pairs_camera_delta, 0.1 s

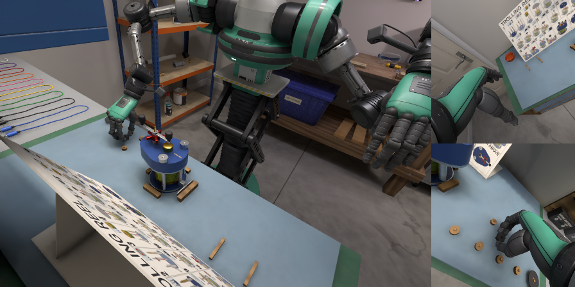R -320 -30 778, -15 80 58, -49 45 -75, 20, tips 15 30 124, 24 64 125, 7 66 124, -10 43 56, -22 42 51. L 307 0 425, -12 79 60, 56 -45 70, 96, tips 15 12 123, 21 -106 124, 4 -106 125, -13 -107 122, -28 -104 102. Base. Camera 525, 12 -79 -60

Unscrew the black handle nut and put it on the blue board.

R: position x=+1 y=-6 z=-5 grip=+12 thumb thumb_x=+0 thumb_y=-7 thumb_z=+0 index index_x=+0 index_y=+7 index_z=+0 middle middle_x=+0 middle_y=+6 middle_z=+0 ring ring_x=+0 ring_y=+0 ring_z=+3 little little_x=+0 little_y=-2 little_z=+2 | L: position x=+0 y=+0 z=+0 | base forward=+0 left=+0 turn_left=+0.0
